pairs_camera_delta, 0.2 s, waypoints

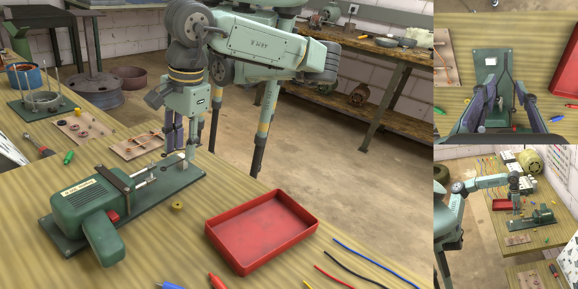R -73 6 606, -11 84 54, 73 43 -53, 37. Camera 1336, 11 -84 -53

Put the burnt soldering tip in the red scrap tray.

position x=+42 y=+17 z=-23 rotation rx=-0.3 ry=+2.5 rz=+1.6 grip=-6
